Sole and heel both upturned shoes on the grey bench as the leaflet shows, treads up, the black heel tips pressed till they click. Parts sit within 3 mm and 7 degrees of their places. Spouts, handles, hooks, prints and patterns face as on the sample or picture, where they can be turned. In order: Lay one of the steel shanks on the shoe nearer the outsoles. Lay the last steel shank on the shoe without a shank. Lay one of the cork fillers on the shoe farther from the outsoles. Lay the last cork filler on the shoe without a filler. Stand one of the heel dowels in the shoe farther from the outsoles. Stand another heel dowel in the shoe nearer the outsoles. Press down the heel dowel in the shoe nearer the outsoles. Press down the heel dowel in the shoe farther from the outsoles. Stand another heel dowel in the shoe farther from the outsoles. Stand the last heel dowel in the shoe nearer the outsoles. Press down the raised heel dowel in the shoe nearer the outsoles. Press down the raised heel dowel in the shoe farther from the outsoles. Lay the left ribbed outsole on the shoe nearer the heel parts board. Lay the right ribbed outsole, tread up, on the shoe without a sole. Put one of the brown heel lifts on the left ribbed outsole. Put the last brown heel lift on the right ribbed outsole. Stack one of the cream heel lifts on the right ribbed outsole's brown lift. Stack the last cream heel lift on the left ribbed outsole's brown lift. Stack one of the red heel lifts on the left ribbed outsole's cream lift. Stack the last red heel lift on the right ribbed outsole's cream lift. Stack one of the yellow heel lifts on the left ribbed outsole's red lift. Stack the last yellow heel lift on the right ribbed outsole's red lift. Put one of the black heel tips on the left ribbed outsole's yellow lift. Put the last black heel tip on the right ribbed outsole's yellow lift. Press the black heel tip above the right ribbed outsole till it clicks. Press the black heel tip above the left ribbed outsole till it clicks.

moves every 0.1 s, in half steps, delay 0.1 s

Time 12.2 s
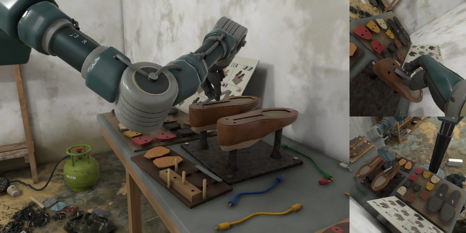C519 R529560466525595519454494589009t515534624i524558626m507558626r490542558l479541553e485535373

R498506502
R496504501500498500500
R496504501
R498502498500500500500
R497500496
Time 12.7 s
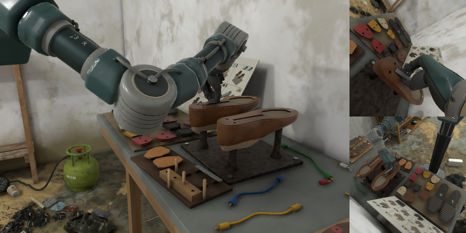C519 R529562466525594521452493587009t515534624i524558626m507558626r490542558l479541553e485536374

R493500497
R492500499
R492500499
hold
hold
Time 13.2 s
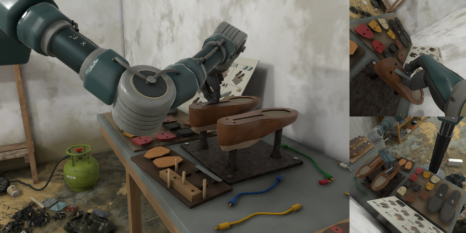C519 R528562466525594521452493587009t515534624i523558626m507558626r490542558l479541553e484536373

Rt501505499i500497499m499497499
Rt500502500i500499500m500499500
Rt500499500i500501500m500501500
Ri500502500m500502500
Rt500499500i500503500m500502500
Rt500498500i500504500m500503500
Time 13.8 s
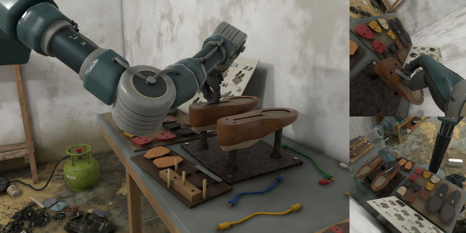C519 R528562465525594521452493587012t515532625i523559625m506559626r490542558l479541553e484537372

Rt500496499i500507500m500506499r500500501l500500501
Ri500507500r500498503
Rt500499500i500505500m500503500r500498504l500499502
Ri501503500r500498504
Ri501500500r500499503l500500502
